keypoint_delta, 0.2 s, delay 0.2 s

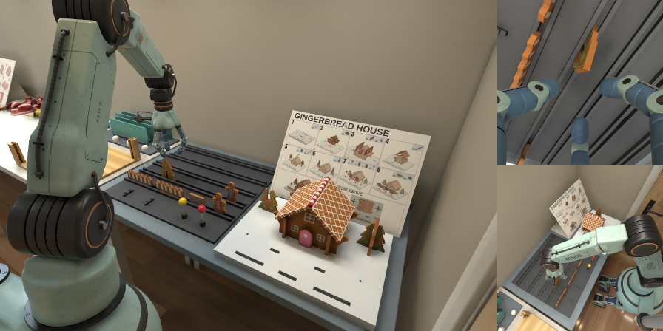R -270 436 887, 1 100 -1, 50 0 87, 43, tips 0 -30 147, 26 15 146, -26 15 146. Base. Camera 573, 0 49 87, 100 -1 0

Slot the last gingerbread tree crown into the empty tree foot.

R481503511502500505497500497t500500500i500500500m501500500 B500500500
